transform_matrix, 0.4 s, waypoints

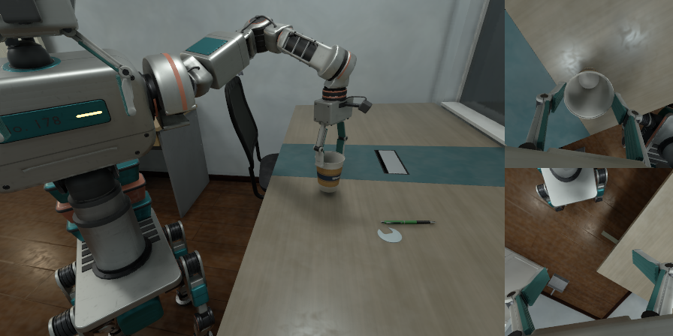R 416 55 391, 0 0 -100, 0 100 0, 144. L 361 645 137, -1 1 -100, 9 -100 -1, 84. Camera 850 99 485, -77 43 -46, 52 85 -8
right matrix: -1.000 0.000 -0.002 0.416 0.000 1.000 -0.001 0.055 0.002 -0.001 -1.000 0.391; gripper: 0.144
left matrix: 0.996 0.088 -0.008 0.361 0.088 -0.996 0.013 0.645 -0.007 -0.013 -1.000 0.137; gripper: 0.084

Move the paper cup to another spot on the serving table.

right matrix: -1.000 0.000 -0.001 0.415 0.000 1.000 0.000 0.055 0.001 0.000 -1.000 0.392
left matrix: 0.959 0.285 -0.003 0.450 0.285 -0.959 0.004 0.493 -0.002 -0.005 -1.000 0.137
